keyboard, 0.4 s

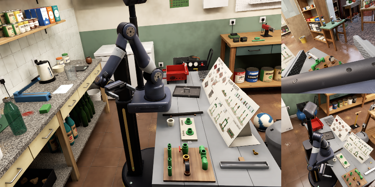R -134 505 1046, 69 8 -72, -72 -2 -69, 110. Base. Camera 914, -5 44 90, 99 10 0

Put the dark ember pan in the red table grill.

> d85 f2 s1 i6 q3 l2 x58
